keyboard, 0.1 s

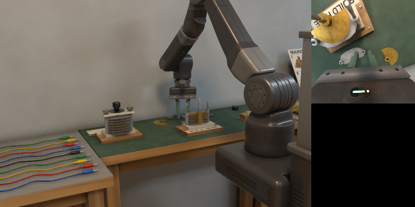R 104 454 1567, 0 99 -11, -100 0 -2, 28. Base. Camera 494, -1 25 97, 100 3 0

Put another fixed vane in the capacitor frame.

> f7
